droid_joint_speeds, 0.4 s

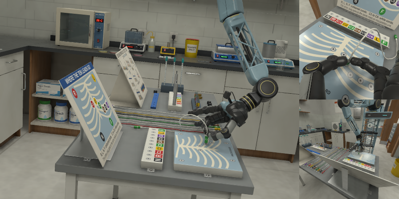R joints 46 89 5 127 -37 -74 49, 482 -128 867, 77 12 -62, 22 -97 10, 6, tips 0 -16 158, 30 124 157, 0 13 160, -30 125 157. Torso joints 829. Camera 908 1137 1298, -15 -96 -24, -99 13 9

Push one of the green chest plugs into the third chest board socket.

[0.00, 0.00, 0.00, 0.00, 0.00, 0.00, 0.00, 1.00, 0.000, 0.022, -0.013, 0.000, -0.013, 0.010, 0.000, -0.035, -0.021, 0.000, -0.010, 0.007, 0.000]
